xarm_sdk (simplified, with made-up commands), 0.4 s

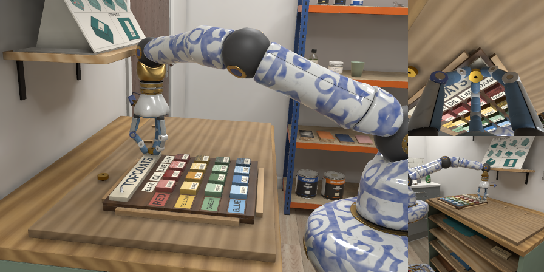R 613 -231 65, -1 1 -100, -94 -35 0, 22, tips 0 -19 147, 15 10 147, -17 9 146. Base. Camera 338 812 418, 12 -95 -28, -99 -14 3
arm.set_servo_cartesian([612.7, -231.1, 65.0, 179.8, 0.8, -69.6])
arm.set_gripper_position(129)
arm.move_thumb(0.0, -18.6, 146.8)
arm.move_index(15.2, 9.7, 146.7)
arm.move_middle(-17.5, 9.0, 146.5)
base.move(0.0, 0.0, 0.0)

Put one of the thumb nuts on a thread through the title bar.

arm.set_servo_cartesian([612.8, -231.0, 67.7, 180.4, 0.7, -23.7])
arm.set_gripper_position(159)
arm.move_thumb(0.0, -21.6, 146.9)
arm.move_index(18.1, 11.0, 147.1)
arm.move_middle(-20.0, 10.6, 146.6)
base.move(0.0, 0.2, 0.0)
